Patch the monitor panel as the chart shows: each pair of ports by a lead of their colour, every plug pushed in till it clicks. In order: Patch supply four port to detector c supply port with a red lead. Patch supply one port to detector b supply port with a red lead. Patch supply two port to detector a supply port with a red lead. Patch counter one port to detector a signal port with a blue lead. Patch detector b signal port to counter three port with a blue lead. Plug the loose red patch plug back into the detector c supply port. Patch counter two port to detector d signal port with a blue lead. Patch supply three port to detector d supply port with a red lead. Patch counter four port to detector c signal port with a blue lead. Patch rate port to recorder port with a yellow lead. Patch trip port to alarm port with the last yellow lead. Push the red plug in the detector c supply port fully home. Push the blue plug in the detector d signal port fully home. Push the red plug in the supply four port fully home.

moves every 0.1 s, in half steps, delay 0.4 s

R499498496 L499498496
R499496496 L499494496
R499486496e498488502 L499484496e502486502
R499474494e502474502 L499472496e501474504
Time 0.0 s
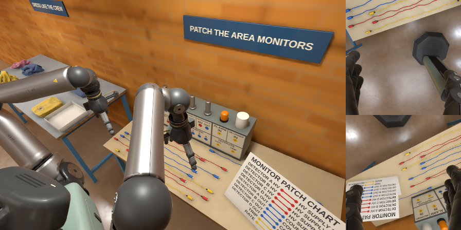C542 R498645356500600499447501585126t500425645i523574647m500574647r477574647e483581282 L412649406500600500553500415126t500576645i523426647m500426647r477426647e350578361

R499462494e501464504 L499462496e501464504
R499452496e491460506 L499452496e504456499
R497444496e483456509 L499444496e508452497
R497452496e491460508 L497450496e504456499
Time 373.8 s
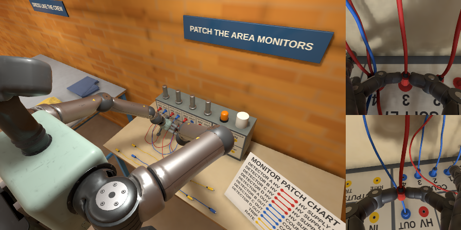C542 R516731433530582549419495558009t500483630i523577645m500509631r477576645e527622348 L476754490533584543424496565009t500517630i523422645m500491631r477422645e401642433

Lt500482488m500526480
L505494505t500481488m500527479
hold
L502496502t500486491i500494497m500520485r500494497
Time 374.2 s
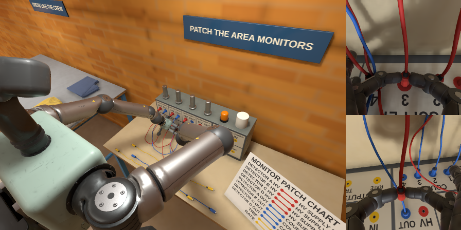C542 R516731432530582549419495558009t500483630i523577645m500509631r477576645e527622348 L476754491533584543424496565008t500517630i523422645m500491631r477422645e402643432

L500496498t500496497i500486492m500504495r500486492
Lt500503500i500477485m500492499r500481489
L500498498t500504500m500490500r500482488
L499496494500498500500t500504500m500489501r500484487
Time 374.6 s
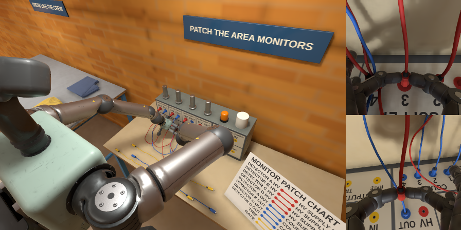C542 R516731433530582549419495558009t500483630i523577645m500509631r477576645e527622348 L476754491533584543424496565008t500517630i523422645m500491631r477422645e402643432

L496498489500496500500i500495496m500491501r500488489
L498498486498496500500m500493501r500491491
L498500486498496500500
L498498490r500498498
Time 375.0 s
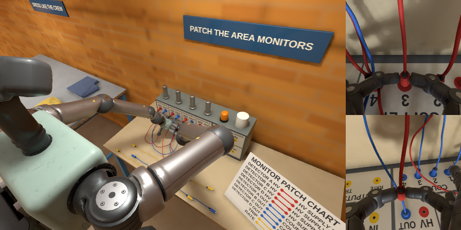C542 R517731433530582549419495558009t500483630i523577645m500509631r477576645e527622348 L477754491533584543424496565014t500518629i523402633m500487630r477404635e401643432

Lr500498499
Lr500499500
Lt500499500r500502502
Lt500498500m500499501r500504504
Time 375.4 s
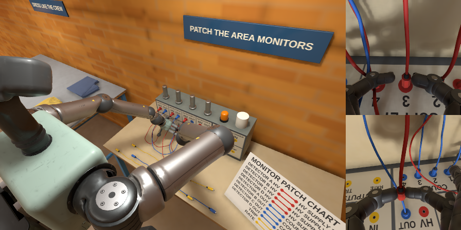C542 R516731433530582549419495558009t500483630i523577645m500509631r477576645e527622347 L476754489532584544422497563023t500521629i523397629m500480630r477394625e400643433

L499498494t500495500m500504500r500504504
L499500494
Lt500501500m500504500
Lm500504501
L499498496m500504501
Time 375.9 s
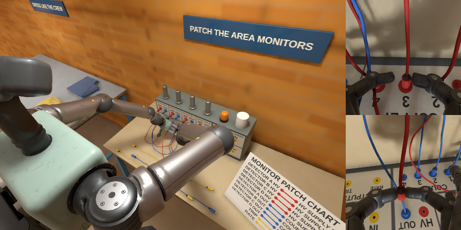C542 R516731433530582549419495558009t500483630i523577645m500509631r477576645e527622347 L476754489532584544422497563022t500520629i523397629m500480630r477395626e400643433

Lm500504501
Lm500505500
Lm500505500
Lm500505500
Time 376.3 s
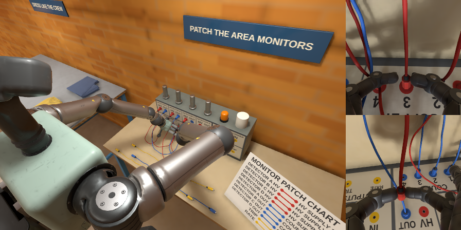C542 R516731433530582549419495558009t500483630i523577645m500509631r477576645e527622347 L476754489532584544422497563016t500519629i523397629m500486630r477397629e400643433

Lm500505500
L496496499m500505500
Lt500498500m500501500
Lt500495499i500501501m500503498r500502501
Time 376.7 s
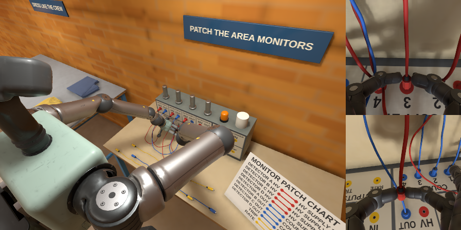C542 R516731433530582549419495558009t500483630i523577645m500509631r477576645e527622347 L476754488532584544422497563011t500520629i523397629m500491631r477397629e400643433

Lt500493498i500504504m500506496r500505505
Lt500495498i500506505m500504497r500506505
Li500506505m500504498r500506505
Lt500494498i500505504m500508496r500506505
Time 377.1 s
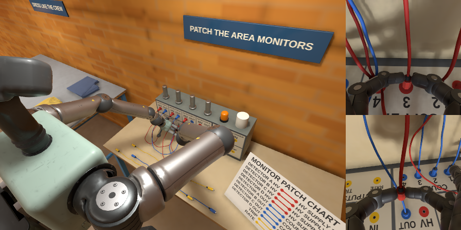C542 R517731433530582549419495558009t500483630i523577645m500509631r477576645e527622347 L476754488532584544422497563008t500520629i523397629m500495631r477397629e400643433

Lt500491496i500506504m500512493r500506505
Lt500489494i500506504m500514490r500507505
Li500507504m500515490r500504503
L500496500t500488494i500507504
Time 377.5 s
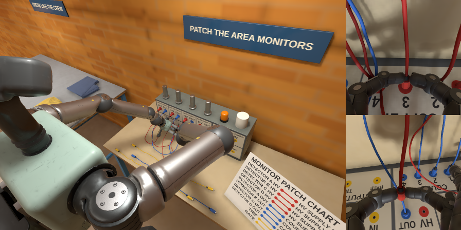C542 R516731433530582549419495558009t500483630i523577645m500509631r477576645e527622347 L476754489532584544422497563005t500518629i523403634m500495631r477404634e400643433

L502492502t500487493i500507504m500518488r500502501
L505490505t500485491i500507504m500521485r500501501
L510490508t500483490i500507504m500523482
L512490512t500481488i500506503m500526479r500502501
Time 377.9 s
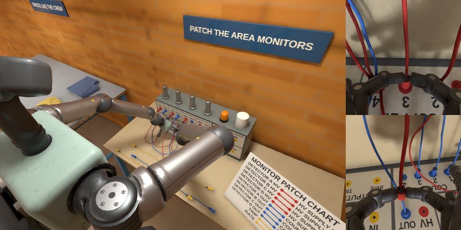C542 R516731433530582549419495558009t500483630i523577645m500509631r477576645e527622347 L476754489532584544422497562005t500518630i523411639m500495631r477410639e400643433

L513492516t500479486m500528476r500502501
L513494516t500478485i500503501m500529475
L513492518r500503501
L516492520r500503502
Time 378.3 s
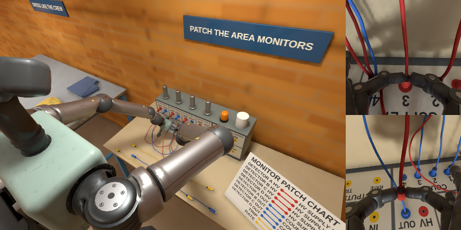C542 R516731432530582549419495558009t500483630i523577645m500509631r477576645e527622348 L476754489531584544422497562005t500518630i523419644m500495631r477411640e401643433

Lr500504502
Lr500504502
Lr500502501
Lr500502501
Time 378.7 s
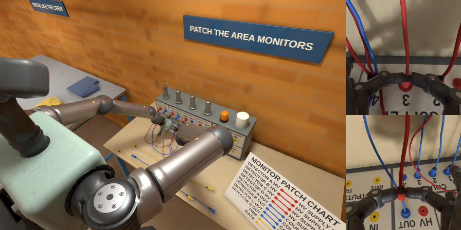C542 R516730432530582549419495558009t500483630i523577645m500509631r477576645e527622348 L476754490531585543422496562005t500518630i523422645m500495631r477415642e402644431

L508492513t500480486i500497499m500525479r500499499
L500494500t500488492i500488494m500511490r500491494
L495496493t500499497i500484491m500492498r500486492
Lt500503499i500483489m500485500r500487491
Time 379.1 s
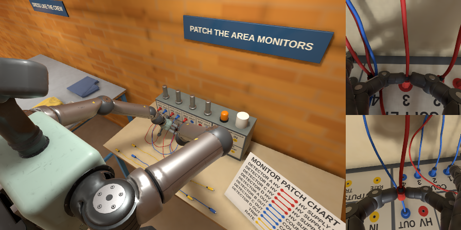C542 R516730432530582549419495558009t500483630i523577645m500509631r477576645e527622348 L477754490531585544422496562005t500518630i523423645m500495630r477418644e403644431

L496496490t500504499i500486490m500484501r500486489
Lt500504500i500489492
L497496492
Lt500501500m500496501r500496497
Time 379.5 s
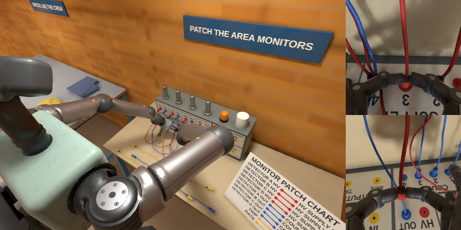C542 R517731433530582549419495558009t500483630i523577645m500509631r477576645e527622348 L476754490532584544422497562007t500517629i523410639m500493628r477408638e401643433

Lm500497501r500499499
L498498498
Lt500499500r500501501
Lm500499501
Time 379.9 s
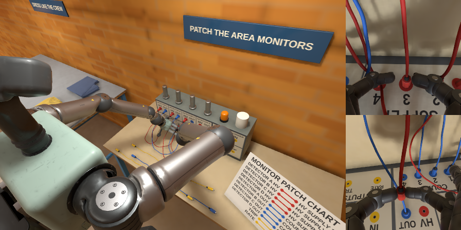C542 R516731432530582549419495558009t500483630i523577645m500509631r477576645e527622347 L476753489532584544422497563023t500521629i523398630m500480630r477398629e400643433

L495490493t500501500m500497501
L489478484t500502500
L481466475m500498500
L471458464m500501499e462460529
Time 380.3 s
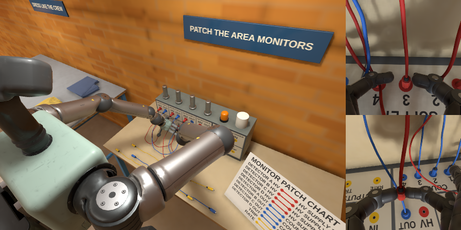C542 R516731433530582549419495558009t500483630i523577645m500509631r477576645e527622347 L476754489532584544422497563025t500521629i523399630m500479630r477397628e400643433

L462454454
L458454446
L456454443m500501500
L456454445
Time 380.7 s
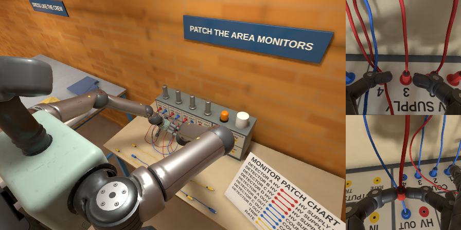C542 R517731433530582549419495558009t500483630i523577645m500509631r477576645e527622347 L473749485532584544422497563028t500522629i523399630m500477631r477397629e395639437

L461462452e464474512
L473470464e479480508
L484482476e490490504
hold
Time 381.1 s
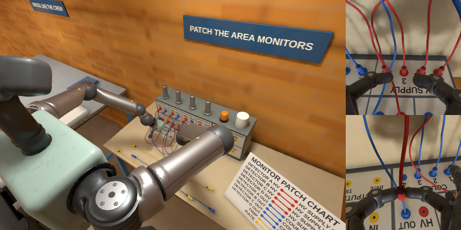C542 R516731433530582549419495558009t500483630i523577645m500509631r477576645e527622348 L464739474532584544422497563027t500523629i523399630m500478630r477397629e382630443

hold
hold
hold
hold
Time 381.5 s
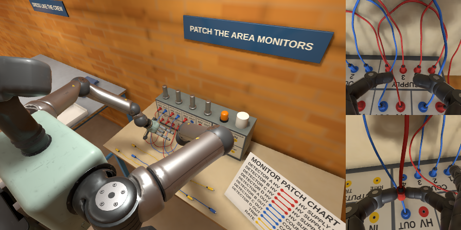C542 R516731433530582549419495558009t500483630i523577645m500509631r477576645e527622347 L459733467532584544422497563027t500523629i523399630m500478630r477397629e375625446

hold
hold
hold
R494492503 L490498488500490500500
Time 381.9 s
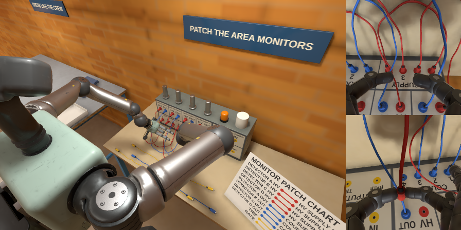C542 R516731433530582549419495558009t500483630i523577645m500509631r477576645e527622347 L459734467532584544422497562027t500523629i523399630m500478630r477397629e375625446

R489486508498498500500 L476496478500478498500
R483478517496496499500 L458496467499466496500
R478472524496496499500 L446494459501456496500
R476472535496494499500 L441494455501450496500
R481478544495494497500 L439494454501448496500e514536487
R495492543495496497500 L441494455501448496500e524536486
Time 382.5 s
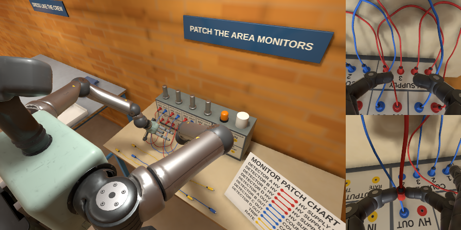C542 R515730434530582549418495558009t500483630i523577645m500509631r477576645e527621348 L457733465529584546417497556027t500523629i523399630m500478630r477397629e375626445

R505504540 L443492453502448498500e540532485
R513512530 L445494453502448498500e565504489
R516514524 L450492456504452497500e595454496
R515512518 L458492467506462499500e595440496
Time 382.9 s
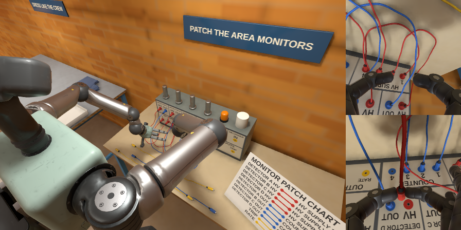C542 R511725441529583547416499554009t500483630i523577645m500509631r477576645e521619354 L444732456514583553403501524027t500523629i523399630m500478630r477397629e373632444

R512510508 L470492479504472501500e568458492
R505504503 L482496489e533480494
L493498495500494502500
hold
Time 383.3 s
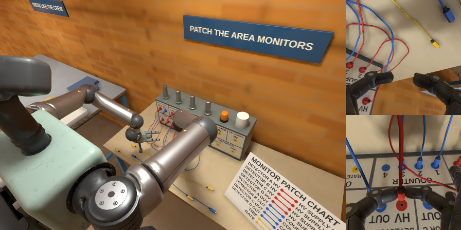C542 R513727450529584546416500554009t500483630i523577645m500509631r477576645e516622358 L432731447498583556401505488027t500523629i523399630m500478630r477397629e385632442

L498498498
R502496498500498500500
R507492503498496500500
R512486512498494500500
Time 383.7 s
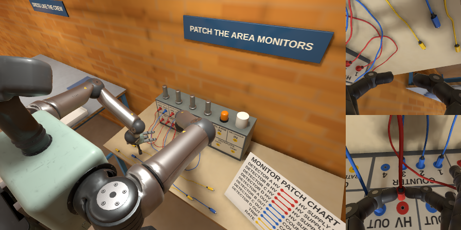C542 R515729451529584546416500554009t500483630i523577645m500509631r477576645e514624359 L427731444490582557403505475027t500523629i523399630m500478630r477397629e394626441

R513484518500494502500
R515488518500496502500 L500498498
R515492514498498500500
R510496510
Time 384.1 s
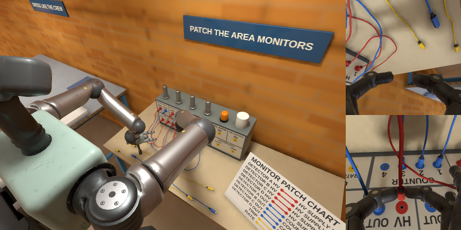C542 R515728452529584546415500553009t500483630i523577645m500509631r477576645e514623359 L427731444490582557403505475027t500523629i523399630m500478630r477397629e394626441

R503498506
R500498500
hold
R501496496502500500500
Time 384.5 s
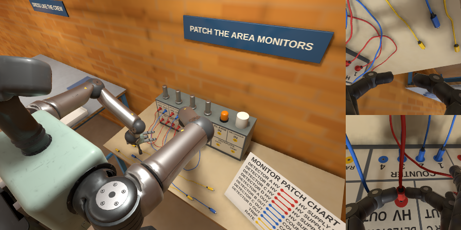C542 R519726456526584546413500550009t500483630i523577645m500509631r477576645e513623360 L427731445490582557403505475027t500523629i523399630m500478630r477397629e394626441

hold
hold
R498498498
hold
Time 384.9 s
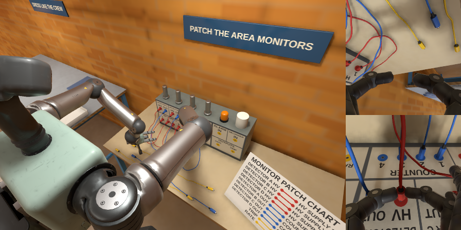C542 R519726457526585546413500550009t500483630i523577645m500509631r477576645e512623361 L427731445490582557403505475027t500523629i523399630m500478630r477397629e394626441

R500500500
R502500502
R505500505
R507498507
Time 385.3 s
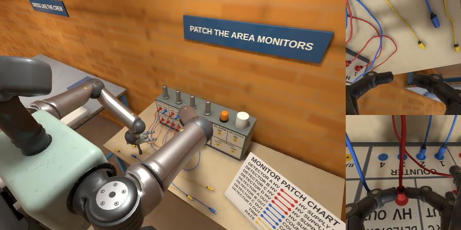C542 R520726457526584547413500550009t500483630i523577645m500509631r477576645e513623361 L427731444490582557403505475027t500523629i523399630m500478630r477397629e394626441

R505498507
R505496507t500511494m500484491r500501500
Rt500513492i500501500m500482488
R505498505t500514491m500479486
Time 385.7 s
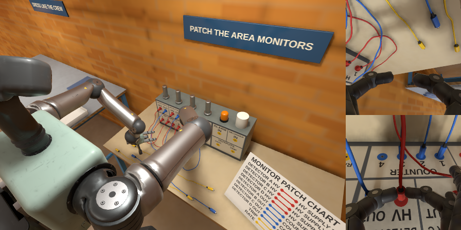C542 R520726458526584547413500550009t500483630i523577645m500509631r477576645e512624361 L427731445490582557403505475027t500523629i523399630m500478630r477397629e394626441

Rt500516490m500477484
Rt500517489m500475482
Rt500519487m500473479
R502498502t500517489i500502499m500476482r500503499
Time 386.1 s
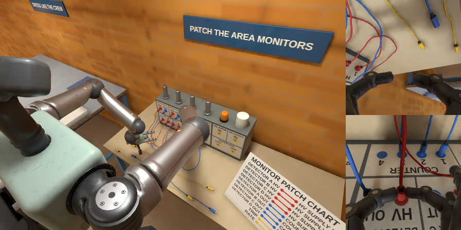C542 R521726459526584547413500550009t500483630i523577645m500509631r477577645e510625362 L427731444490582557403505475027t500523629i523399630m500478630r477397629e394626441

R500498500t500510494i500511494m500488491r500511494
R498500498t500500498i500517490m500503498r500518490
Rt500497500i500517489m500509500r500514491
R497500496500500500500t500496500i500518487m500510500r500513491
R494498491500504500500t500496500i500516487m500509500r500510492
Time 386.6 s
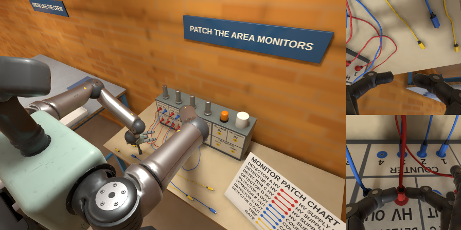C542 R521726459527584547413500550009t500483630i523579645m500509631r477579644e510625362 L427731444490582557403505475027t500523629i523399630m500478630r477397629e394626441

R490500488500506500500t500496500i500514488m500503500r500512490
R490500488500506500500i500510491r500508493e493500505
R492498491t500499500i500506494m500498500r500503497e491498508
R495496495500502502500t500501500i500505495r500500501
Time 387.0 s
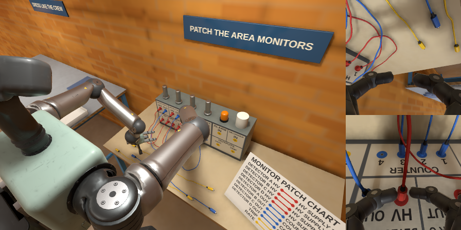C542 R521726459527584546414500551018t500482629i523598633m500517631r477595636e510625362 L427731445489582557403505475027t500523629i523399630m500478630r477397629e394626441

hold
Ri500502498
R500498498i500499500
Ri500498502
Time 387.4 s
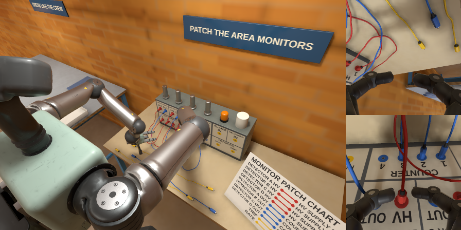C542 R519727458529584545415500553022t500479628i523606626m500519630r477604628e510624362 L427731445490582557403505475027t500523629i523399630m500478630r477397629e394626441

Rt500503500i500496504m500497500
R498498500t500505500i500497503m500495500
hold
Rt500504500m500495500
